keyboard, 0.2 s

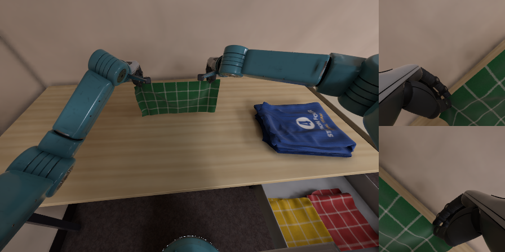R 88 325 541, -3 94 33, -9 -33 94, 0, tips 15 43 122, 23 54 124, 4 54 124. L -204 325 513, -4 94 33, 9 33 -94, 0, tips 17 -44 123, 24 -55 125, 4 -53 123. Base. Head -6 49. Camera 1329, 0 75 66, 100 0 0

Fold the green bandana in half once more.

R> r2 w2 L> r2 w3
